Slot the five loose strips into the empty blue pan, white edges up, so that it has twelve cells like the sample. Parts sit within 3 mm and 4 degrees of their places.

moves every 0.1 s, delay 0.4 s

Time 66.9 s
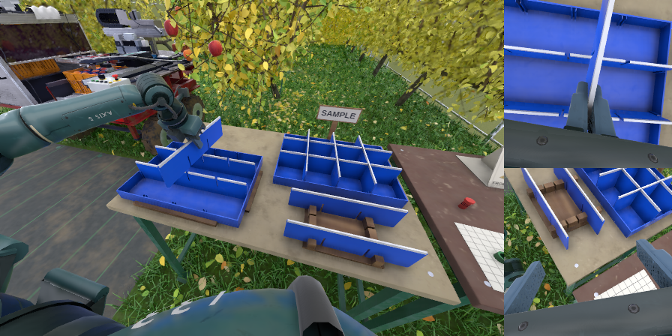C540 R619557274457564564560467573110e618575192 L451578370514591540595500468004e387536298

L500500500
hold
L501501500
L501506500499500500500
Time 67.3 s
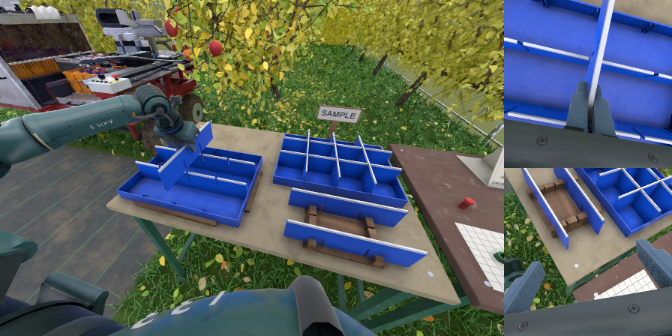C540 R619557274457564564560467573110e618575192 L447584372511590542597500474004e386538297

L502513500
L501519500e500503500
L500522499e500502500
L500520500
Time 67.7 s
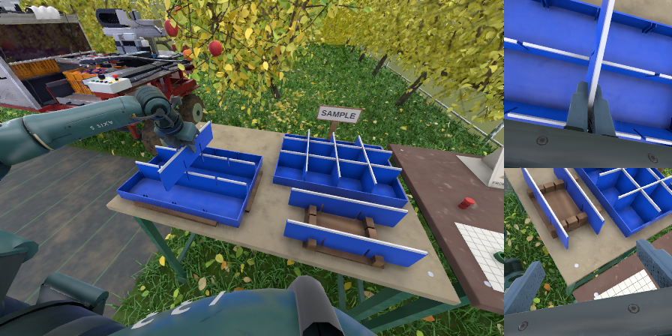C540 R619557274457564564560467573110e618575192 L447585372511591541597500474004e387538298

L500517500
L500515500
L500514499
L500514499
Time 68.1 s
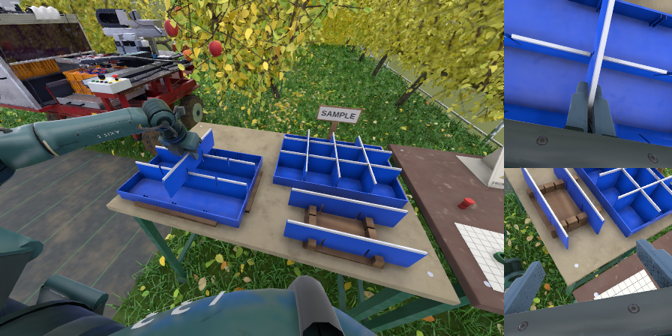C540 R619557274457564564560467573110e618576192 L447594372511591541597500474004e387539298

L500516499
L500517500
L500516500
L500510500
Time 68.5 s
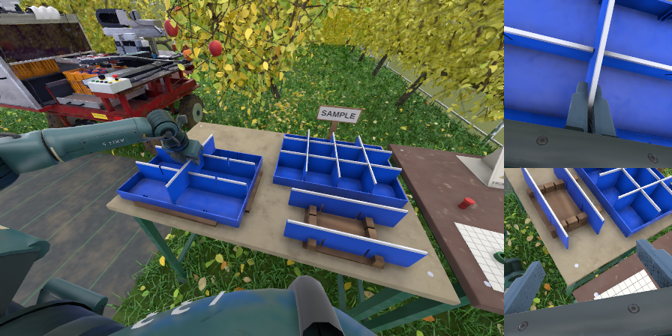C540 R619557274457564564560467573110e618576192 L447600372511591541597500474004e387541298

hold
hold
hold
hold
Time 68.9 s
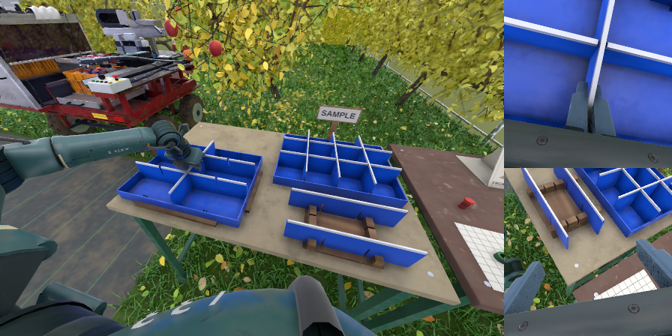C540 R619557274457564564560467573110e618575192 L447606372511590541597500474004e388543298

L500501500499500500526
hold
L500500500
hold
hold
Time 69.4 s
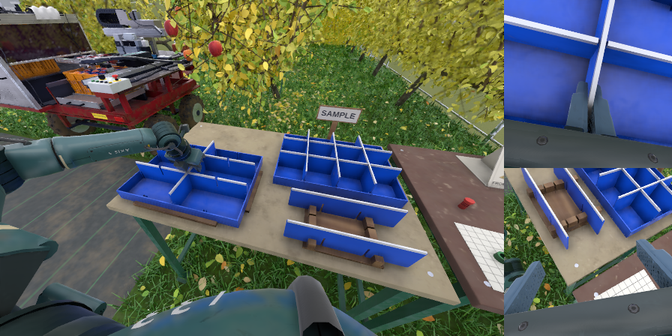C540 R619557274457564564560467573110e618576192 L447606372511591541597500474009e388543298

hold
hold
hold
L499489495
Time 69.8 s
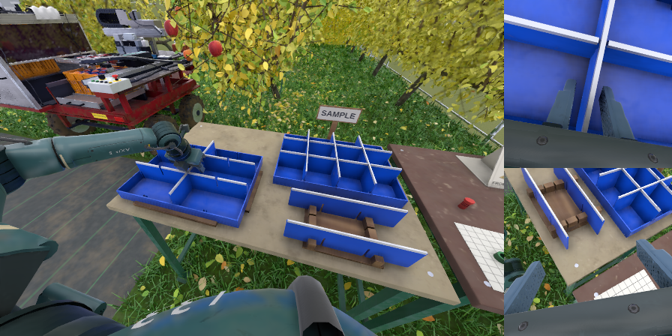C540 R619557274457564564560467573110e618575192 L447606372511591540597500474030e388543298

L498477490
L498468485501501500500
L502467481500503500500
L516474478500508500500
L531483475500513500500
L541490474500516500500e507496509
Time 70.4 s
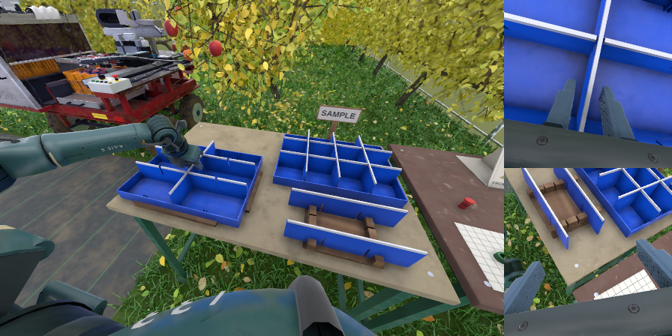C540 R619557274457564564560467573110e618576192 L446598368511591541596500473030e385541295

L544495473499518500500e512496514
L545498473499519500500
L546499473500519500500
L546499474500519500500
